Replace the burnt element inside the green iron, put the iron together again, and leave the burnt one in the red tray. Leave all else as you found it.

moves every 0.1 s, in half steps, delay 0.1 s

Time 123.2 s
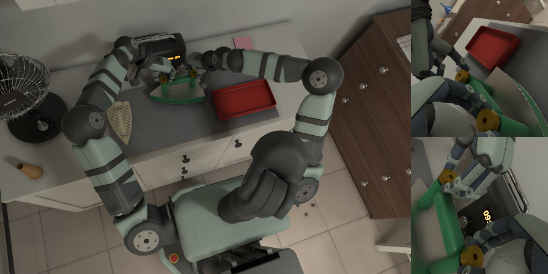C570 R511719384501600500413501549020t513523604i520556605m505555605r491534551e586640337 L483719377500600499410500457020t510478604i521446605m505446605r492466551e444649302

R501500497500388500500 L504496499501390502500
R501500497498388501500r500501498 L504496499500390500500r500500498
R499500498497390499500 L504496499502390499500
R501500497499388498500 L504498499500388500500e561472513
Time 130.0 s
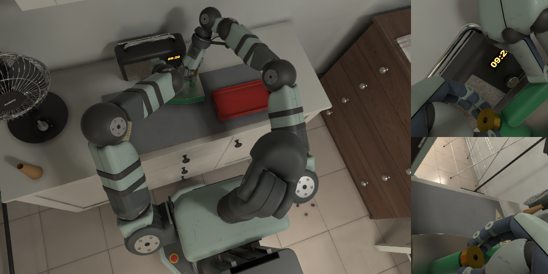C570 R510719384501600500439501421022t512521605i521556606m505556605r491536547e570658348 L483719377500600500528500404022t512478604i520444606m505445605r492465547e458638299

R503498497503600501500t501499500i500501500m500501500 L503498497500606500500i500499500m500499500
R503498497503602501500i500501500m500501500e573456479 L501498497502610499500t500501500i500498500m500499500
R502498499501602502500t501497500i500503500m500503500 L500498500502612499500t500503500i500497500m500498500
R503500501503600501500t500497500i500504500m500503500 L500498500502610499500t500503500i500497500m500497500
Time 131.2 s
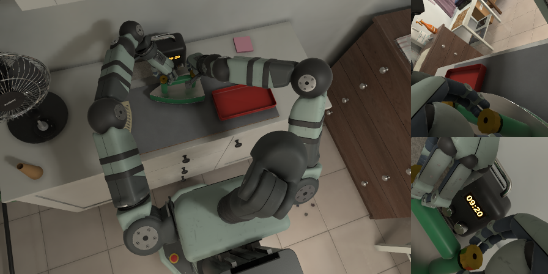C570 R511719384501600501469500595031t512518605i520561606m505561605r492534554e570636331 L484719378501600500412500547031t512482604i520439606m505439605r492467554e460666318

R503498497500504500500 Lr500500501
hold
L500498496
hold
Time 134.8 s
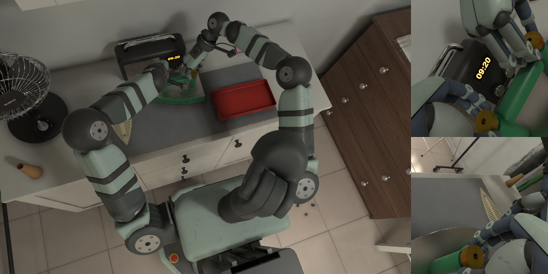C570 R511719384501600500411501455024t512521604i520558606m505558605r491536547e578651345 L484719377500600500482500402024t512480604i520443606m505443605r491465547e448641296

R502498499501604502500m500503500 L499498498503610501500t500504500i500496500m500496500
R502500499503604501500 L500500500503610501500t500503500
R502498499503604501500r500499504 L500500500500612500500r500501503
R501498497503604501500 L499500498500612500500r501502505
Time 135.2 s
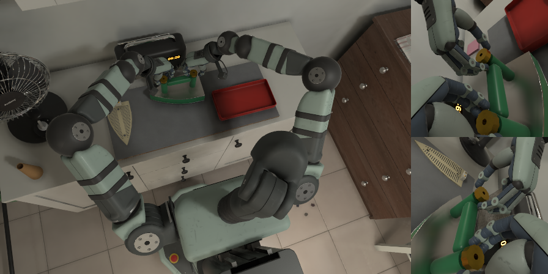C570 R511719384501600500405501530030t512518604i520561606m505561605r492536548e588643339 L484719377500600500416500445031t512483604i520439606m505439605r491465548e444648300

R499498498503604501500r500499504 L501500497502610499500m501500500r501501506
R499498498503604501500t501499500r500499504 L501500497500610500500t501500500r500501505
R499496498503604501500r500499504e419482477 L500500496500610500500
R499496498503598501500 L500500496500602500500r500500502
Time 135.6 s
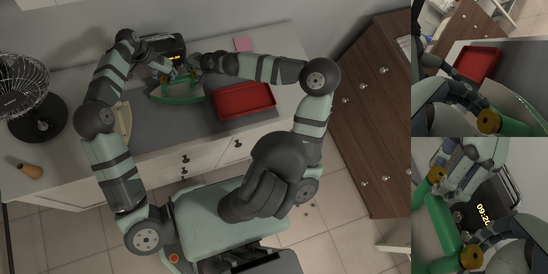C570 R511719384501600500451500587030t513518604i520561606m505561605r492534553e577636333 L484719377500600500403500523032t512483604i520439606m505439605r491467554e454659313

R499498498501564502500 L500498496500566500500
Rr500500501
R501498497500504500500
hold
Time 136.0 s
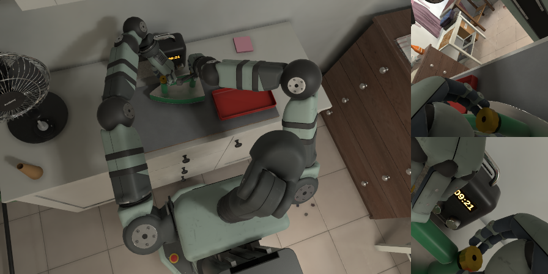C570 R511719384501600501478500598030t513518604i520561606m505561605r492534555e569636331 L484719377500600500414500550032t513483604i520439606m506439605r492466555e460666318

hold
hold
hold
R501500497
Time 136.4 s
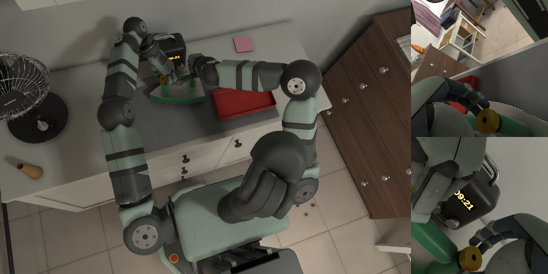C570 R511719384501600501478500598030t513518604i520561606m505561605r492534555e569636331 L484719377500600500413500550032t513483604i520439606m506439605r492466555e460666318

R501500497
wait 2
Rt500503500i500494499m500497500 Lt500497500i500505500m500503500
R501500497500498500500t500504500i500493499m500495500 Lt500495500i500506500m500505500
Rt500504500 Li500506500
R501500497500498500500t500504500i499500500m500495500 L500500496500498500500t500496500i500505500m500505500
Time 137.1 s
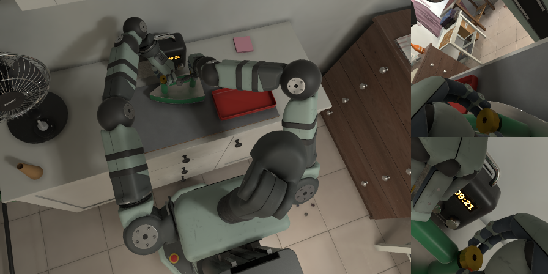C570 R511719384501600501477500597024t513520604i520556605m505557605r492534555e569636331 L484719377500600500413500550025t513480604i520443606m506442605r492466555e460666318

R501498497500496500500t500501500i499499500m500499500 L500500496500496500500t500499500i499503499m500501500
R501498497500488500500t500506499i499496499m500498499r500500499 L501498497500486500500t500494499i499504499m500502499r500500499
R500500500500452500500t500509498i499494499m500497498r500500497 L501498497500450500500t501488497i499506498m499504498r500500497
R500500500497416499500 L501498497500412500500t501486496i499507498m499505498
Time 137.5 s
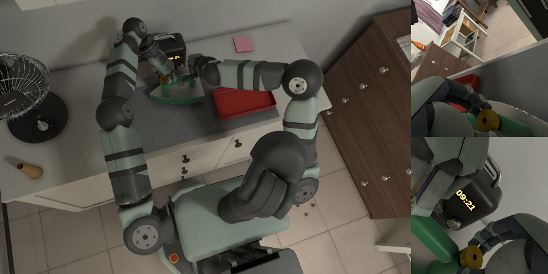C570 R510719384501600500469500595022t513522604i520556605m505555605r492534555e574636332 L484719377500600500409500542022t512479604i520444606m506444605r492466555e457662315

R501498497497400499500t500510498i500494499m500496499 L501498497500394500500t502486496i499509497m500506498
R502500499498396501500t500511497i500493498m500495499r500500498 L501496497500390500500m500506498r500500498e439448435
R502500499500394500500t500510497i500494498m500496499r500500498 L501496497500390500500r500500498
R501500497500394500500r500500498 L501496497500390500500i498508498r500500498
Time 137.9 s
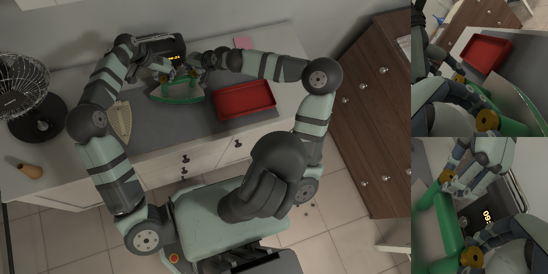C570 R510719384501600500414501551020t513522604i520555605m505554605r492534552e587642338 L484719377500600500406500466020t511477604i521446605m505445605r492466551e444650301

R501500497500394500500t500511497i499494498m500496498r500500498 L501496497500390500500
R500498500498394501500t500513497i499493498m500495498r500500498 L501498497500390500500t504487496r500500498
R499498498499394498500t500511498i499494499m500496499r500501498 L501498497501390502500
R499498498499394498500t499512497i498493499m500495499r500501498 L501498497501390502500
